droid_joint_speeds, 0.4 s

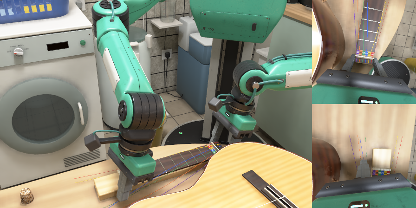R joints 83 12 -96 48 -106 76 -103, 817 -152 30, 21 -16 -96, -61 -79 0, 0. L joints 78 28 -94 101 71 -69 25, 590 36 23, 17 -20 -96, -77 -64 0, 56. Torso joints 550. Camera 1240 54 566, -80 -25 -54, -30 96 0

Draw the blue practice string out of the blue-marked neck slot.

[-0.01, -0.01, 0.00, -0.02, 0.00, -0.01, 0.00, 1.00, 0.00, 0.00, 0.00, 0.00, 0.00, 0.00, 0.00, 0.59, 0.000]
